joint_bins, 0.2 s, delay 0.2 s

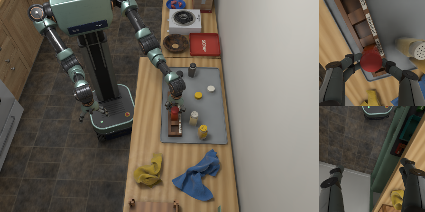R joints 46 -17 67 -13 -114 -83, 612 -100 1046, 0 0 -100, 0 100 0, 126, tips 0 -75 146, 12 74 147, -12 74 147. L joints 60 11 30 6 -91 -144, 670 358 977, -1 0 -100, 70 72 -1, 40, tips 0 29 145, 12 -29 146, -12 -28 146. Torso joints 821. Base. Camera 1455 15 2309, -53 16 -83, 31 95 -1

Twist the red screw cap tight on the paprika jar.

128 128 128 128 128 128 255 128 128 128 128 128 128 128 128 128 128 128 129 128 127 129 51 128 128 128 128 128 128 128 128 128 128 128 128 128
